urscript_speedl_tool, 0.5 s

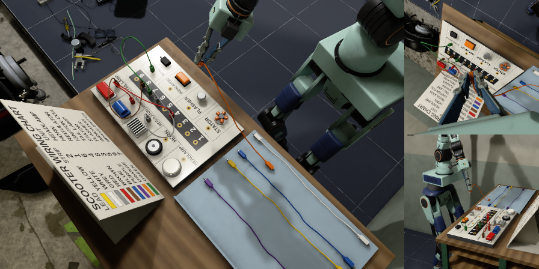R 8 712 556, -44 89 -11, 90 43 -11, 13. Base. Camera 945, 1 91 41, 100 -1 0

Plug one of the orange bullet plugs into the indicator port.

speedl(in_tool([0.084, -0.095, 0.144, -0.20, -0.46, 0.65]), a=5)
rq_move(255)
set_base([0.000, 0.000, 0.000])
